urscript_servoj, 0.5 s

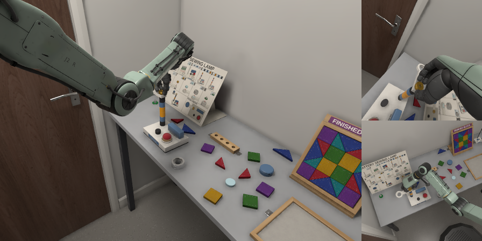R joints 2 36 71 34 -90 -61, 724 105 223, 2 2 -100, 42 91 2, 28, tips 19 33 148, 31 79 150, 8 80 150, -14 49 79. Torso joints 837. Base. Camera -82 -475 704, 72 43 -54, 52 -85 2
servoj([0.0293, 0.6269, 1.2464, 0.6017, -1.5636, -1.0717])
rq_move(193)
set_thumb([0.019, 0.033, 0.148])
set_index([0.031, 0.079, 0.150])
set_middle([0.008, 0.080, 0.150])
set_ring([-0.014, 0.049, 0.079])
set_torso([0.837])
set_base([0.000, 0.000, 0.0000])

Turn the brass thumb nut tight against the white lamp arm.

servoj([0.0292, 0.8771, 0.7705, 0.6693, -1.7230, -1.6358])
set_thumb([0.020, 0.033, 0.148])
set_ring([-0.014, 0.049, 0.080])
set_base([0.000, 0.000, -0.0005])
